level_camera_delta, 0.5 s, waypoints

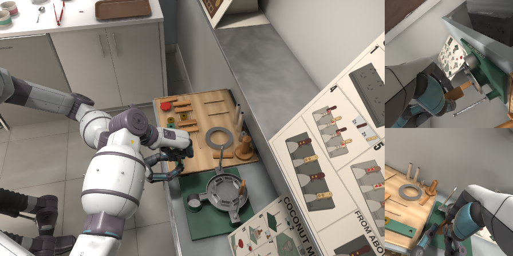R -32 833 590, 10 99 5, 99 -10 11, 0, tips 22 43 153, 24 70 155, 9 54 92. L -41 879 588, 98 0 22, -22 0 98, 21, tips 21 -36 153, 30 -77 155, 5 -78 154. Base. Camera 1027, 1 76 65, 100 -2 0

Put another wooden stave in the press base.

R500498500500500500501t501510497i502488496m500499492 L500499500500500500502t500501500i500499500m500499500 B500500500
